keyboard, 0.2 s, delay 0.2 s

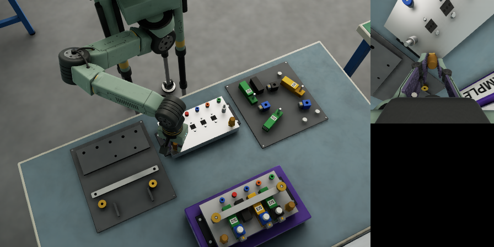R -59 1081 450, 0 100 0, 93 0 -36, 21. Base. Camera 1149, -2 90 44, 100 2 0

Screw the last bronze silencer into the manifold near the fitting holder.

> a1 w2 e25 x21
